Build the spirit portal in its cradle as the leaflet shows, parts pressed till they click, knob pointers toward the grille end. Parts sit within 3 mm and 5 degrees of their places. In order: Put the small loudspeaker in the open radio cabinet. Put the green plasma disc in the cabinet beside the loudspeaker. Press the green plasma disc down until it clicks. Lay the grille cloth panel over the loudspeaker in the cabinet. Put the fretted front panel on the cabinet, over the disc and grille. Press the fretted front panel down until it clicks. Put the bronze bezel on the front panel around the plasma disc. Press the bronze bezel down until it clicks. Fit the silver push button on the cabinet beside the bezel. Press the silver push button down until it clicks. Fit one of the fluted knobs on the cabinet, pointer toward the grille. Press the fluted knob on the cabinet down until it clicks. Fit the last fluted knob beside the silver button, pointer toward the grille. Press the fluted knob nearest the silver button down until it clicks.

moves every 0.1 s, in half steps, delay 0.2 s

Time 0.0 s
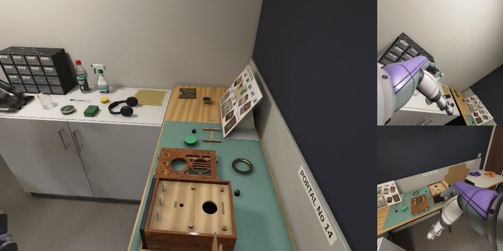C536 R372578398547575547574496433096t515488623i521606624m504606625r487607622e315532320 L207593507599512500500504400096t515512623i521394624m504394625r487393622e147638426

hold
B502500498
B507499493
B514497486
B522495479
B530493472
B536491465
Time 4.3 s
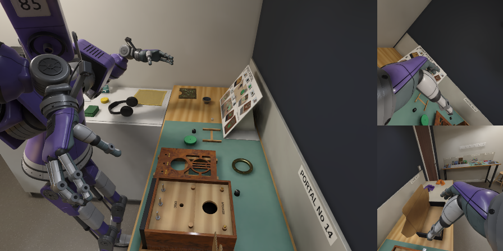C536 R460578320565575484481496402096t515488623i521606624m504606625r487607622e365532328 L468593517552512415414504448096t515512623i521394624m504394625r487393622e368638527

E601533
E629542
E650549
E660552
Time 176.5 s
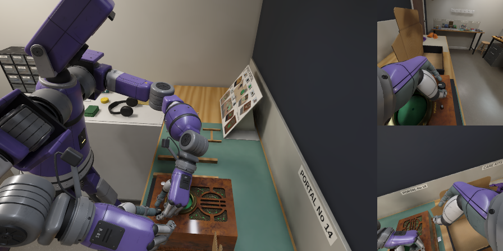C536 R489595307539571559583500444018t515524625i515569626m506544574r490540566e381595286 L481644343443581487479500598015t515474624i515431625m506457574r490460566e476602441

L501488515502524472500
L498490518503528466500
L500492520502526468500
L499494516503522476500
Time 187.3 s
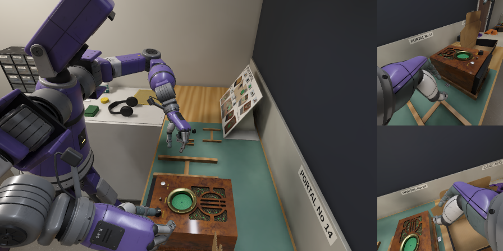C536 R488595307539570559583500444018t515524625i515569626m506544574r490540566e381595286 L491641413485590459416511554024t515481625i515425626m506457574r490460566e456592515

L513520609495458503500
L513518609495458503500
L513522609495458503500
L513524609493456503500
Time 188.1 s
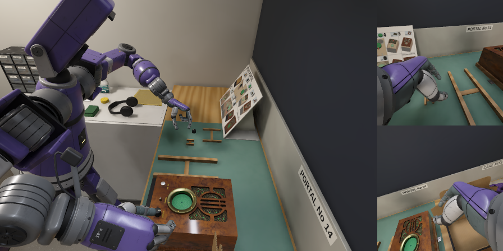C536 R488595307539571559583500444018t515524625i515569626m506544574r490540566e381595286 L497649459511585448401509494024t515481625i515425626m506457574r490460566e420592535

L511530604493452505500
L512532602493452505500
L510536600493448505500
L509538587493448503500
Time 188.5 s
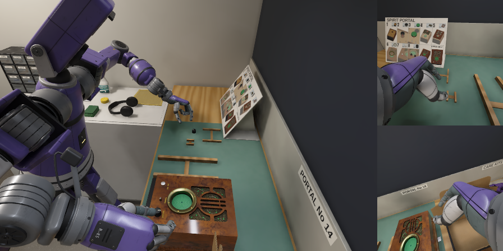C536 R488595307539571559583500444018t515524625i515569626m506544574r490540566e381595286 L500655481526583450408505460024t515481625i515425626m506457574r490460566e410589537

L507536565493454503500
L504530540495464503500
L503516517498480502500
L501504506
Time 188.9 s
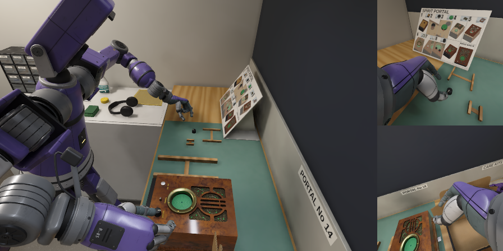C536 R488595307539571559583500444018t515524625i515569626m506544574r490540566e381595286 L502663497540581457427500432024t515481625i515425626m506457574r490460566e409589537

hold
hold
hold
hold
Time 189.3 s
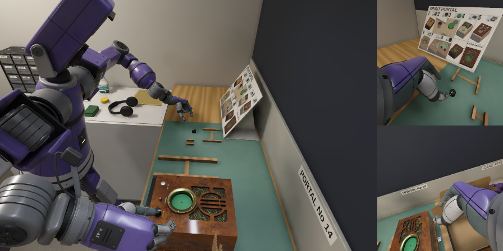C536 R489595307539571559583500444018t515524625i515569626m506544574r490540566e381595286 L503664499542581459431500428024t515481625i515425626m506457574r490460566e410590537

hold
L500500498
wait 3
L511520484505490505500
L523540468508478510500
L528550463510474512500e591540476
L526546471508478510500e581530474
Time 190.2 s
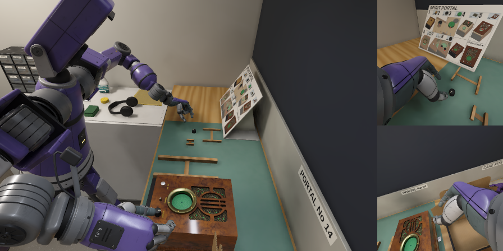C536 R488595307539571559583500444018t515524625i515569626m506544574r490540566e381595286 L504666497542583463434500425024t515481625i515425626m506457574r490460566e412591537

L520534480507488506500
L513534484
L513530488
L514526493
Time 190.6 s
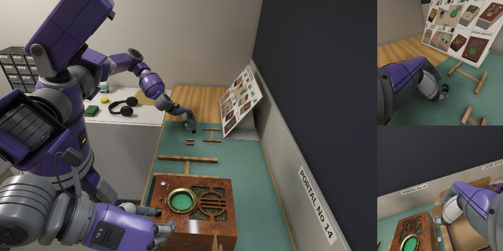C536 R489595307539571559583500444018t515524625i515569626m506544574r490540566e381594286 L509675492541587472444500417024t515481625i515425626m506457574r490460566e428598532

L509514496
hold
L500500500
hold
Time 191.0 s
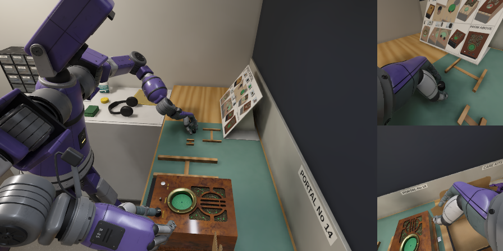C536 R489595307539571559583501444018t515524625i515569626m506544574r490540566e381595286 L511679490541587472444500417024t515481625i515425626m506457574r490460566e432601530

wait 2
Lt500493500i500506500
hold
Lt500494500i500507500
Lt500495500i500507500
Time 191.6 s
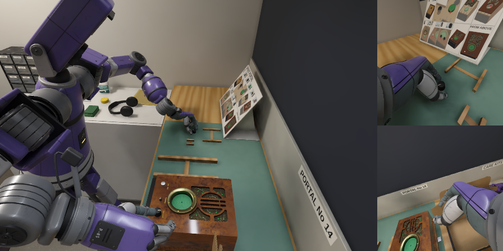C536 R489595307539571559583500444018t515524625i515569626m506544574r490540566e381595286 L511679490541587472444500417020t515477625i515428626m506457574r490460566e432601530

Lt500495500i500507500
Lt500495500i501507500
Lt500495500i501507500
Lt500497499i500505499
